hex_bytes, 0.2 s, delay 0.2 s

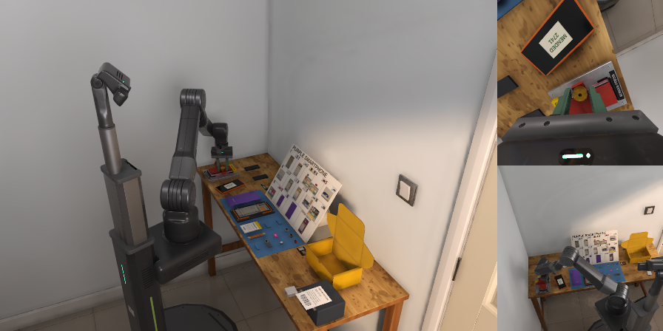R -153 1133 1992, 0 100 0, -100 0 0, 34. Base. Camera 1195, -1 49 87, 100 1 0

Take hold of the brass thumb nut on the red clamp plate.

8077FE8017FE8012B9B17800800800
